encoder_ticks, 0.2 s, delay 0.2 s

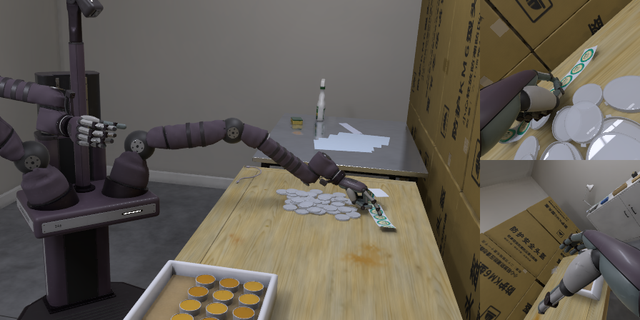R joints -81 -28 -41 139 44 -37 7, 498 -47 395, 55 83 -9, 83 -54 14, 114, tips 15 -24 137, 21 109 141, 4 109 141, -13 110 136, -28 111 118. L joints 57 56 -9 52 -96 -22 79, 564 882 -12, 28 18 -94, -79 -51 -34, 0, tips 34 -89 105, 29 -115 141, 5 -31 67, -8 -30 61, -21 -30 56. Torso joints 394. Camera 1867 -539 727, -80 53 -28, 54 84 4
1128,1729,1579,3628,2544,1623,2131,114,15,-24,137,21,109,141,4,109,141,-13,110,136,-28,111,118,2695,2687,1950,2635,951,1799,2942,0,34,-89,105,29,-115,141,5,-31,67,-8,-30,61,-21,-30,56,394

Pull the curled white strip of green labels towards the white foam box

1128,1729,1579,3627,2544,1623,2131,114,15,-24,137,21,109,141,4,109,141,-13,110,136,-28,111,118,2680,2774,1839,2469,866,1739,3138,0,35,-89,106,28,-111,142,5,-31,67,-8,-30,61,-22,-30,56,393
